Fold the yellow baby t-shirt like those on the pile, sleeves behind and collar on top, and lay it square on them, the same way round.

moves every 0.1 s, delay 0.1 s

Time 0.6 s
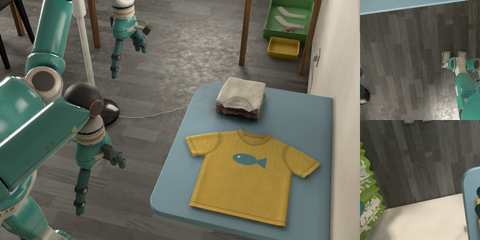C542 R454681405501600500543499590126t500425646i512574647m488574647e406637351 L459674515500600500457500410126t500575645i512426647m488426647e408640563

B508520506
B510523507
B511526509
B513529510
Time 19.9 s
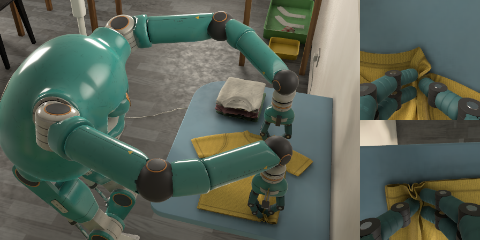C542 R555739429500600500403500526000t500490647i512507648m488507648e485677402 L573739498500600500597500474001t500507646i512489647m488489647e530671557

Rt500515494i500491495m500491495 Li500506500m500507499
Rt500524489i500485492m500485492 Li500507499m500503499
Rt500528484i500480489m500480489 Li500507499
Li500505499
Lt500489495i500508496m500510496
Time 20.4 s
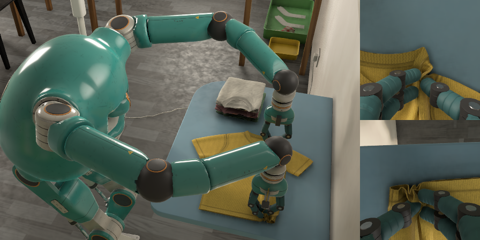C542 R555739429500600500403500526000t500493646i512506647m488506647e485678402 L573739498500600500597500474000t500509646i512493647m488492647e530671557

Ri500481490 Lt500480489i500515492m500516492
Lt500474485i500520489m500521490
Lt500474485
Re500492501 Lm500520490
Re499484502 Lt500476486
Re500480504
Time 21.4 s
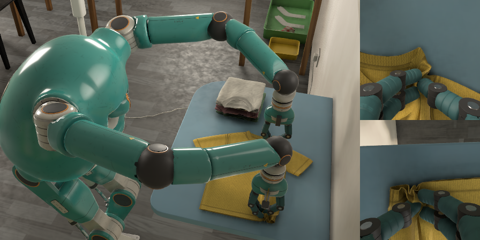C542 R555739429500600500403500526000t500493646i512506647m488506647e485666405 L573739498500600500597500474000t500506645i512494647m488494647e530671557

Re501484509
Re501484510
R500503498e502482513
Re502485512
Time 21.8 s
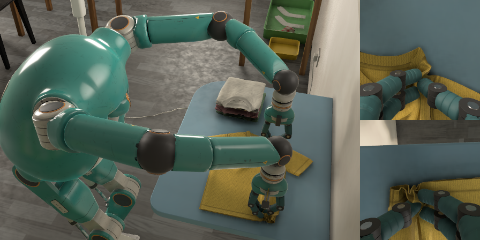C542 R555739429500600500403500526000t500493646i512506647m488506647e486658410 L573740498500600500597500474000t500506645i512494647m488494647e530671557

R499500498 L501500501
R499496498 L500496501
R499492499 L500492501
R499489500 L500488501
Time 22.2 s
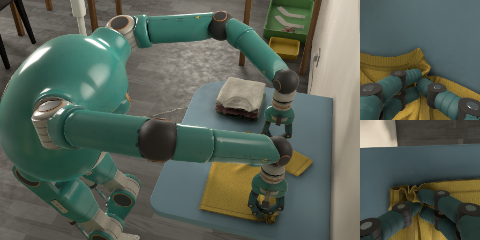C542 R554738428500600500403500526000t500493646i512505646m488506647e486656411 L573739498500600500597500474000t500505645i512494647m488494647e530670557

R499487500e496496497 L500486501t500479487
R499487500e496499495 L499485501
R499485499 L499484500
R499483499499501499500 L499482500
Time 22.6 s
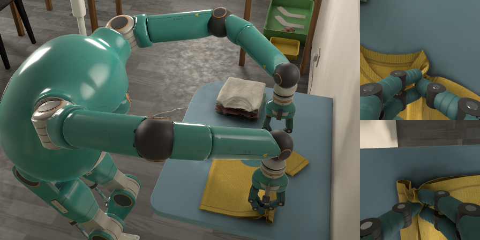C542 R554732428500600500403500526000t500493646i512505646m488506647e484654409 L573732498500600500597500474000t500504644i512494647m488495646e529666558

R499480500 L499479501500500499500
R499478501500500499500 L499477501
R499475500500500499500 L499475501500500499500
R499474500 L499474500
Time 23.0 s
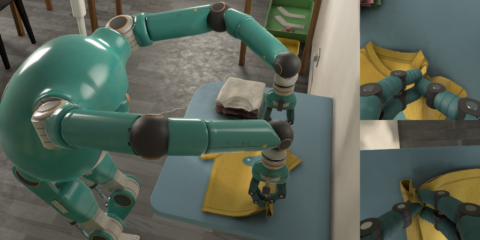C542 R553723429502600500404502526000t500493646i512505646m488506647e482650409 L572723499501600500597499474000t500504644i512494647m488495646e528662559

R499473500499500499500e495486503 L499473500500500499500
R499472500e494486503 L499473500499500499500
R499472500500500499500e493487502 L499472501499500499500
R500473500500500499500 L499473501500500499500
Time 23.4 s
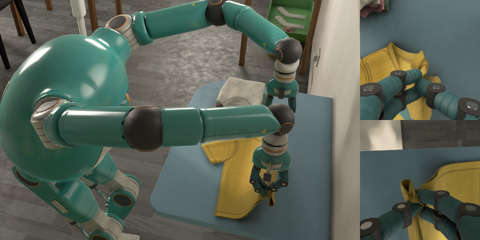C542 R553712429503600499404503526000t500493646i512505646m488506647e480645409 L572713499503600499596497474000t500504644i512494647m488495646e527657559

R500473500500500499500 L500474500500499499500
R500475500500500499500 L500476500500499499500
R500477500499500498500 L500477500500500498500
R500478500499500498500 L501477500
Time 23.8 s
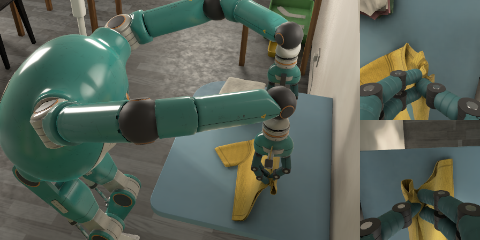C542 R553701429505600499404505526000t500493646i512505646m488506647e478641410 L571701499504600499597496475000t500504644i512494647m488495646e525652559

R502479500499500498500e497490506 L502478500500500498500
R504479499499500498500 L504479499499500497500
R505479498499500497500 L505480499499500497500
R506479498499500497500 L506480498499500497500
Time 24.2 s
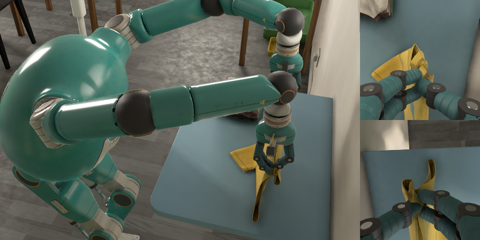C542 R554692429508600498404508526000t500493646i512505646m488506647e477637412 L572692499508600498596492474000t500504644i512494647m488495646e524648557

R507480498499500498500 L507480497
R508481498499500498500 L508480498500500498500
R510481497499500497500 L509480498500500497500
R510480497 L510481497499500497500
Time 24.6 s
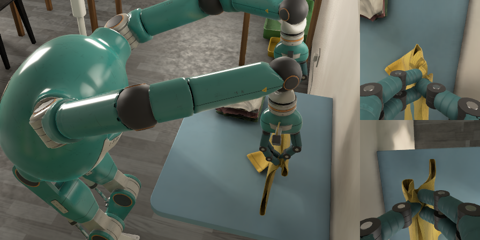C542 R557682427512599496404513526000t500493646i512505646m488506647e478636416 L576682498512599497596488474000t500504644i512494647m488495646e521645552

R511481497500500498500 L511482497499500497500
R512482497499500497500 L512482497500500497500
R512484497499500497500 L512483497500500497500
R511485496499500498500 L512485497
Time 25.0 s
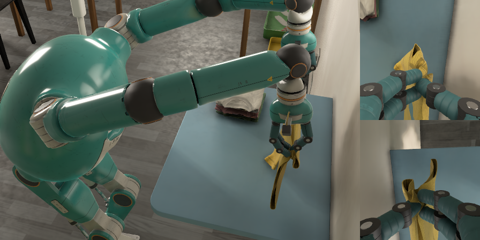C542 R562673426516599496405517525000t500493646i512505646m488506647e482637422 L581674496516599496595484474000t500504644i512494647m488495646e518643542

R511486496499500498500 L510487498500500498500
R512485497499500497500 L505493498
R511485498499500497500
hold
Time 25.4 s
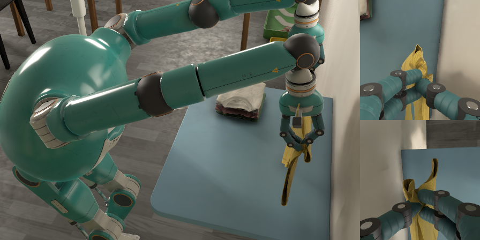C542 R567667425520598495405520525000t500493646i512505646m488506647e488641434 L584669495518598495595482474000t500504644i512494647m488495646e514645529

L501500501
hold
hold
R500500499
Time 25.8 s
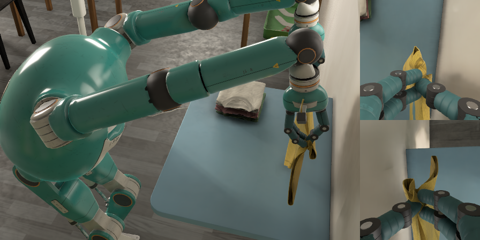C542 R568666425520598495406521525000t500493646i512505646m488506647e489642436 L584669495518598495595481474000t500504644i512494647m488495646e514645529

hold
Le502499504
hold
hold
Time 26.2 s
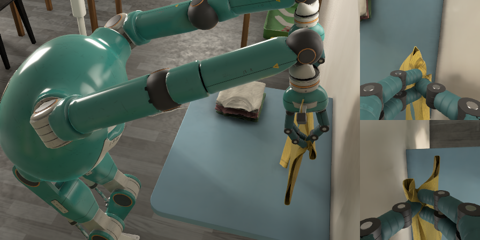C542 R568666425520598495406521525000t500493646i512505646m488506647e489641435 L584669495518598495595481474000t500504644i512494647m488495646e514644530

hold
hold
hold
hold
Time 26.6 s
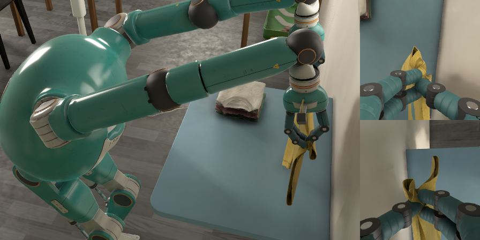C542 R568666425520598495406521525000t500493646i512505646m488506647e489642435 L584669495518598495595481474000t500504644i512494647m488495646e514644530

hold
hold
hold
hold
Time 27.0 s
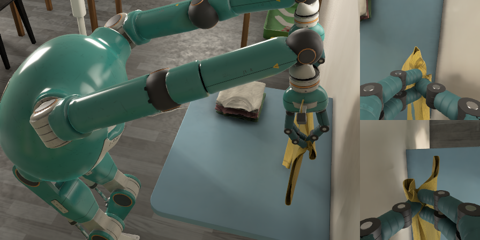C542 R568666425520598495406521525000t500493646i512505646m488506647e489642435 L584669495518598495595481474000t500504644i512494647m488495646e514644530

hold
hold
hold
hold
hold
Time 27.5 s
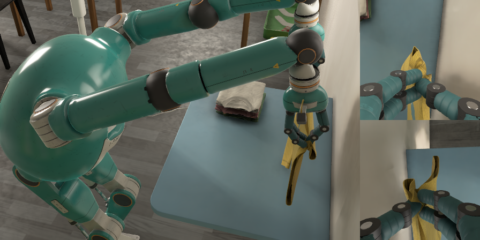C542 R568666425520598495406521525000t500493646i512505646m488506647e489642436 L584669495518598495595481474000t500504644i512494647m488495646e514644530

hold
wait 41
R507501498499500497500 L508500498499500496500
R514502496498500494500 L515501496498500493500
R516504495497500492500 L517502496498500492500
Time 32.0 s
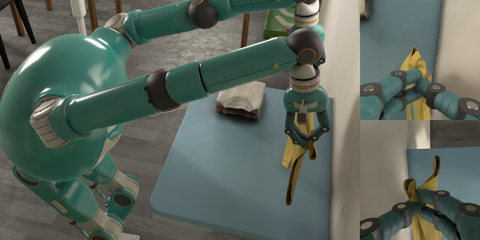C542 R570666424523597494406524525000t500493646i512505646m488506647e490642436 L586669495522597494594478474000t500504644i512494647m488495646e515645531

R513505496497500491500 L516502496497500491500
R508505496498500491500 L513501496497500491500
R506506498498500492500 L510502497497500491500
R505507498498500492500 L508503497497500491500
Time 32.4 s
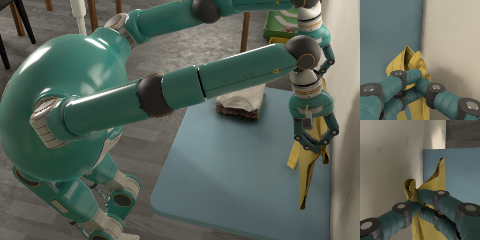C542 R575668423534594491409535524000t500493646i512505646m488506647e485639427 L592670493532594492591467475000t500504644i512494647m488495646e517644538

R504508499498500492500 L506504498497500491500
R502508499498500491500 L504504499497500491500
R500509500499500492500 L501505500497500492500
R498509500 L498506501
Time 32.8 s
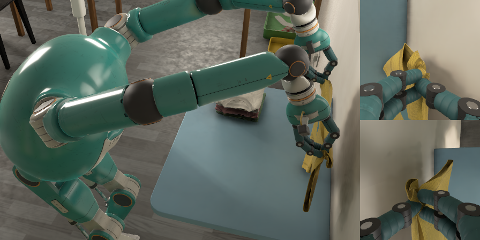C542 R577672422546588487415548523000t500493646i512505646m488506647e477636415 L596672492546588488585452477000t500504644i512494647m488495646e520642553

R496510501500500499500 L496507501
R493511502 L494510502
R490512502 L491512503500500500500
R487513503 L488513504
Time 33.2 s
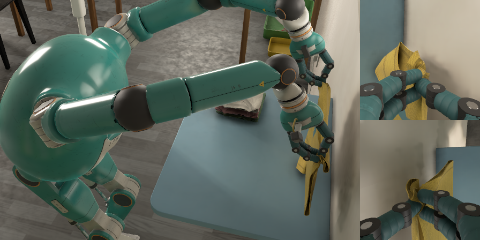C542 R575676423548587487416550523000t500493646i512505646m488506647e474635411 L593676493548587487584450478000t500504644i512494647m488495646e521643558

R486514504 L486514504
R485514504 L484515504
R484515504 L484516505
R483515505 L484516505
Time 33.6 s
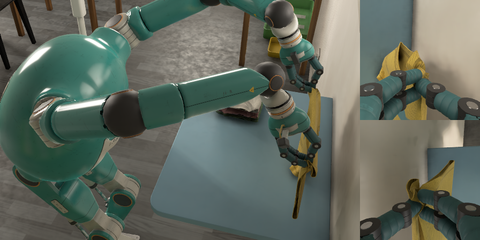C542 R569682424548587487416550523000t500493646i512505646m488506647e470635406 L587682495548587488584450478000t500504644i512494647m488495646e521643566

R484515505 L484515504500501500500
R484515504 L484515504
R484516504 L484516505
R483516505 L484517505e498499511
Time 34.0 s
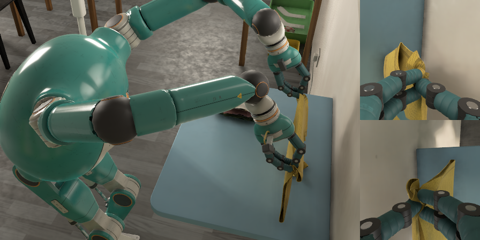C542 R561689426548587487416550523000t500493646i512505646m488506647e466635401 L580689496549586487583450477000t500504644i512494647m488495646e521644572

R483517505e491506488 L483517505
R482517505e493510486 L482517505
R481518505 L482517505
R481518505 L482518505
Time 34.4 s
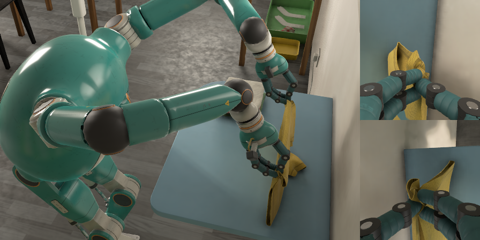C542 R554696428548587487417550523000t500493646i512505646m488506647e462638396 L573696498549586487583450477000t500504644i512494647m488495646e520644576

R481518505 L481518505
R481517505 L481517505
R482517505 L481517506
R482518505 L482518505500500501500
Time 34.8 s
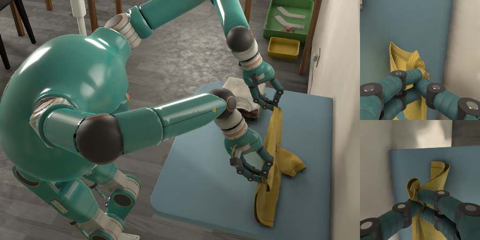C542 R547703430548587487417550523000t500493646i512505646m488506647e460639394 L566703500549586487583450478000t500504644i512494647m488495646e520645579

R482518505 L482519505
R481519505501500501500 L482518505500500501500
R481519505501500502500e496501497 L481518506500500502500
R481518505 L481519506e500502503
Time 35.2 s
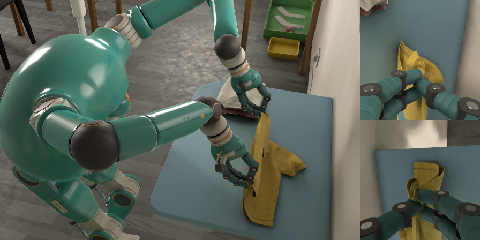C542 R539711432548587487416550523000t500493646i512505646m488506647e458641391 L558711502548587487584450478000t500504644i512494647m488495646e521647582

R482517506 L482519505
R482518505500500501500 L482517504500500501500
R482518505501500502500 L482518505
R483515505 L484515505501500501500
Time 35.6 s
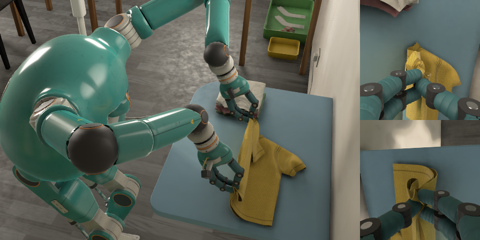C542 R531719435547587487416548523000t500493646i512505646m488506647e457642390 L550719504547588487585452478000t500504644i512494647m488495646e521648583

R484514504500500501500 L484514505501500502500
R484513504500500501500 L484513504
R485512504 L485512504
R486511504500500501500 L486511504500500501500e500500498
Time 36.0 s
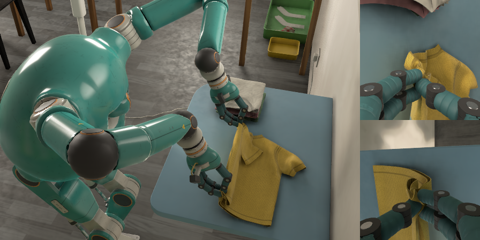C542 R524725437545588488415547523000t500493646i512505646m488506647e457644389 L543725506545588488585453477000t500504644i512494647m488495646e522650583

R486511504 L486511504e500500498
R486510504500500501500 L486510504
R486510504 L486510504500500501500
R486509504501500501500 L487510504
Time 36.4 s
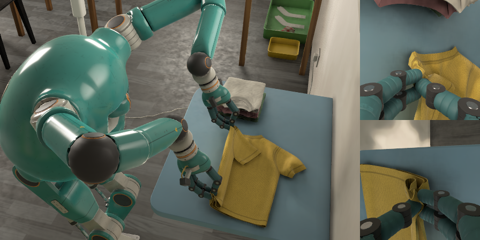C542 R517730438544589488414546523000t500493646i512505646m488506647e457646388 L536730508545589488586454477000t500504644i512494647m488495646e522652583

R487509503 L487510504501500501500
R488508503500500501500e502500501 L488508503
R488507503500500501500e502499502 L488507503500500501500
R489506504 L489506504
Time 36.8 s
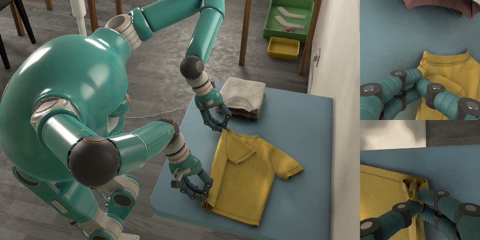C542 R512734440543589488414545523000t500493646i512505646m488506647e458646388 L530734510544589489586455477000t500504644i512494647m488495646e523653582

R490506503500500501500 L490506504500500501500
R494503502 L494503502
hold
hold
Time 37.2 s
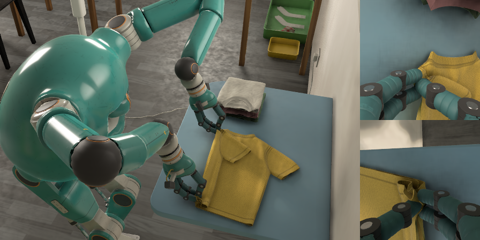C542 R508736441542590488413544523000t500493646i512505646m488506647e458647388 L527736511543590489587456477000t500504644i512494647m488495646e524654582

R500500499 L500500500
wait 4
Lt500480488i500519490m500517491
Rt500515491i500490495m500489494 Lt500489493i500510494m500509495
R500500501t500496497i500507499m500506498 Lt500508499i500494498m500493499
Rt500483499i500518500m500518499 Lt500521501i500482500m500481500
